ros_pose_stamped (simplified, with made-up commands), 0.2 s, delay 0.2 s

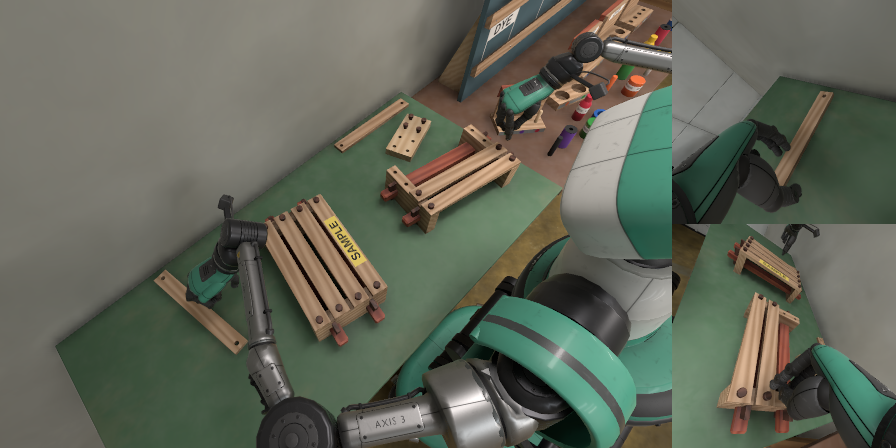R 368 -318 154, 0 -1 -100, 54 84 -1, 0, tips 16 51 117, 27 51 126, 5 40 119, -10 42 60, -22 41 54. L 572 434 95, 1 0 -100, -38 -92 -1, 48, tips 15 -15 124, 24 -78 126, 6 -78 125, -10 -40 66, -21 -39 60. Base. Camera 157 421 828, 41 -32 -85, -69 -72 -6
right_pose: {position: {x: 0.3681, y: -0.3179, z: 0.1539}, orientation: {x: -0.283, y: -0.959, z: 0.004, w: 0.001}}
right_gripper: {position: 0.0000}
right_thumb: {thumb_x: 0.0157, thumb_y: 0.0509, thumb_z: 0.1173}
right_index: {index_x: 0.0274, index_y: 0.0507, index_z: 0.1259}
right_middle: {middle_x: 0.0048, middle_y: 0.0398, middle_z: 0.1192}
right_ring: {ring_x: -0.0097, ring_y: 0.0418, ring_z: 0.0600}
right_little: {little_x: -0.0217, little_y: 0.0406, little_z: 0.0545}
left_pose: {position: {x: 0.5720, y: 0.4340, z: 0.0952}, orientation: {x: -0.981, y: 0.195, z: -0.006, w: 0.003}}
left_gripper: {position: 0.0476}
left_thumb: {thumb_x: 0.0151, thumb_y: -0.0154, thumb_z: 0.1242}
left_index: {index_x: 0.0241, index_y: -0.0779, index_z: 0.1258}
left_middle: {middle_x: 0.0064, middle_y: -0.0781, middle_z: 0.1254}
left_ring: {ring_x: -0.0099, ring_y: -0.0403, ring_z: 0.0660}
left_little: {little_x: -0.0210, little_y: -0.0387, little_z: 0.0598}
base: {forward: 0.0000, left: 0.0000, turn_left: 0.000}

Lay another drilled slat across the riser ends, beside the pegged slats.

right_pose: {position: {x: 0.3680, y: -0.3179, z: 0.1538}, orientation: {x: -0.283, y: -0.959, z: 0.003, w: 0.001}}
right_thumb: {thumb_x: 0.0109, thumb_y: 0.0429, thumb_z: 0.1199}
right_index: {index_x: 0.0275, index_y: 0.0514, index_z: 0.1261}
right_middle: {middle_x: 0.0030, middle_y: 0.0497, middle_z: 0.1252}
right_ring: {ring_x: -0.0098, ring_y: 0.0415, ring_z: 0.0597}
right_little: {little_x: -0.0213, little_y: 0.0407, little_z: 0.0543}
left_pose: {position: {x: 0.5971, y: 0.4706, z: 0.0714}, orientation: {x: -0.999, y: 0.041, z: -0.001, w: 0.003}}
left_gripper: {position: 0.0479}
left_thumb: {thumb_x: 0.0153, thumb_y: -0.0156, thumb_z: 0.1243}
left_index: {index_x: 0.0241, index_y: -0.0781, index_z: 0.1258}
left_ring: {ring_x: -0.0100, ring_y: -0.0404, ring_z: 0.0653}
left_little: {little_x: -0.0207, little_y: -0.0386, little_z: 0.0599}
